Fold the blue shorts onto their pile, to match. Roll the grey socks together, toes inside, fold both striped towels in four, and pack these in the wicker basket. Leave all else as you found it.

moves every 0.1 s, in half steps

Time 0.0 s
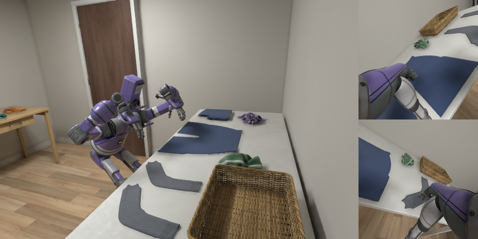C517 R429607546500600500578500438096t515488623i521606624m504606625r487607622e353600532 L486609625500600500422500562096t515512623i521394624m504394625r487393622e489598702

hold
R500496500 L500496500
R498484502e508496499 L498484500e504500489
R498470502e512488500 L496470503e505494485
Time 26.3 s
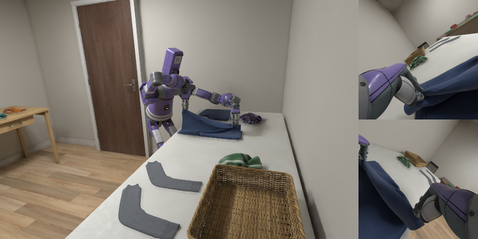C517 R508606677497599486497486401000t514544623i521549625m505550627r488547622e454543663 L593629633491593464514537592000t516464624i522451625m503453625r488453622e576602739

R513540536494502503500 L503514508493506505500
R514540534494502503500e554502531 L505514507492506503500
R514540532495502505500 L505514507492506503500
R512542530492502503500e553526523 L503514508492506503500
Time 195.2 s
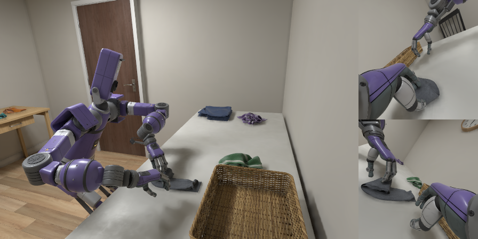C517 R471630441535591522577459548036t515521625i521572625m504573625r487573621e365593427 L464638490512597481448523582035t515478624i521428626m504428626r487428621e465587592

L502532500
L502524500
L502518498
hold
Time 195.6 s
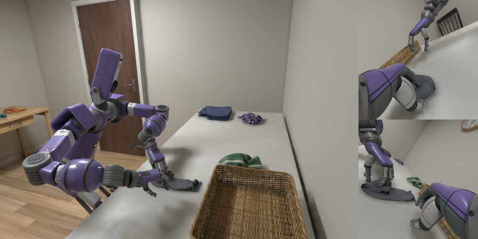C517 R471630441535591522577459548036t515521625i521572625m504573625r487573621e365593427 L464643490512597481448523583035t515478624i521428626m504428625r487427621e465591592

hold
Lr501500500
hold
Lt500498500i500504500m500503500r500502500
L502502500502502502500t500496500i500506500m500505500r500504500
L502504498t500496500i500506500m500505500r500504500
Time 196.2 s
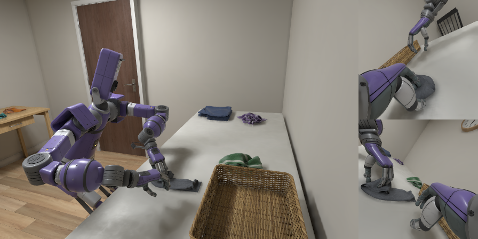C517 R471630441535591522577459548036t515521625i521572625m504573625r487573621e365593427 L465643490512597481449522583031t515477624i521431626m504430625r487429621e465591592

L502504498503500504500t500496500i500506500m500505500r500504500
L502504498505498503500t500496500i500506500m500505500r500504500
L502502498505500503500i500507499m500505500r500504500
L502504498505500503500t500496500i500507499m500505500r500504500
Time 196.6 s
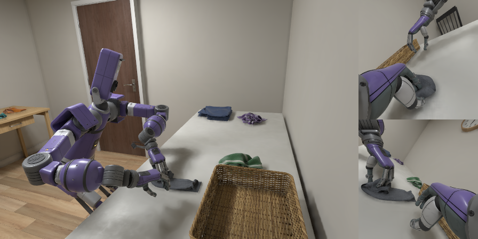C517 R471630441535591522577459548036t515521625i521572625m504573625r487573621e365593427 L465643489511598483448520583021t515472624i521437626m504435625r488434621e465590591

L502504498505500503500t500496500i500507499m500505500r500504500
L502504498505500503500t500496500i500505500m500505500r500504500
L502506498505500503500t500496500i500505500m500505500r500505500
L502506498505500503500t500495500i500505500m500505500r500505500
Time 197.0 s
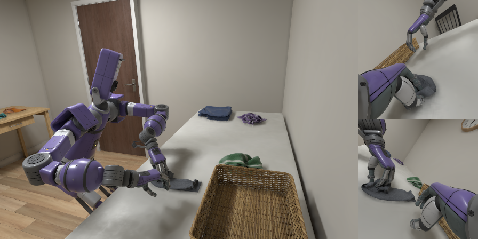C517 R471630441535591522577459548036t515521625i521572625m504573625r487573621e365593427 L465643488509599486448517584012t515469624i521443626m504440625r488438621e465589589

L502506500505500503500t500495500i500506500m500505500r500505500
L502506500505500503500t500494500i500507499m500505500r500505500
L502508498505498503500t500494500i500507499m500505500r500505500
L502508498505498503500t500492499i500508498m500505500r500505500
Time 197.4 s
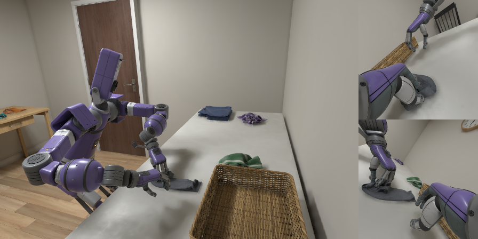C517 R471630441535591522577459548036t515521625i521572625m504573625r487573621e365593427 L466643488507599488448514584005t515467625i522447626m504445625r487443622e465588588

L500508500t500494499m500505500r500505500
L500508502502500502500t501486496i499508497m500503499r500509500
Lt503470488i497516493m500507496
Lt506457478i496523488m501511493
